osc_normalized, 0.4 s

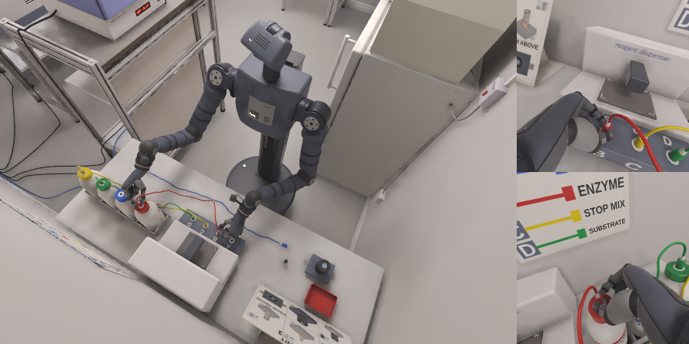R 674 -252 1031, 46 57 -68, 79 -61 3, 2, tips 18 36 124, 17 60 125, 6 45 63, -10 43 56, -22 42 51. L 584 63 878, 39 -63 -67, -85 -53 1, 2, tips 16 -36 124, 16 -59 126, 6 -45 63, -10 -43 56, -22 -42 51. Base. Camera 829 333 2060, -45 -20 -87, -48 88 5

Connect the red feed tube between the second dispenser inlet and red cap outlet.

[0.007, -0.002, -0.068, 0.000, 0.000, 0.000, 1.00, 0.000, 0.006, -0.006, 0.001, -0.006, -0.007, 0.000, 0.000, 0.000, 0.000, 0.000, 0.000, 0.000, 0.000, 0.000, 0.003, -0.001, -0.064, 0.000, 0.000, 0.000, 1.00, 0.000, -0.006, -0.003, 0.000, 0.007, -0.006, 0.000, 0.000, 0.000, 0.000, 0.000, 0.000, 0.000, 0.000, 0.000, 0.000, 0.000, 0.000]
